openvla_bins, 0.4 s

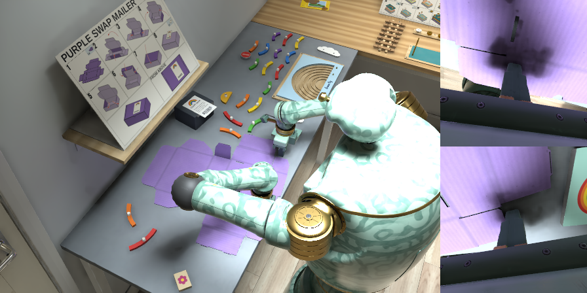R 229 24 1672, 1 67 74, 39 -69 62, 0. L 128 228 1484, 0 67 75, 34 -70 63, 0. Base. Camera 1272, -1 -67 -74

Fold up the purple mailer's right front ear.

125 133 125 120 142 116 0 128 130 131 128 128 128 0 128 128 128
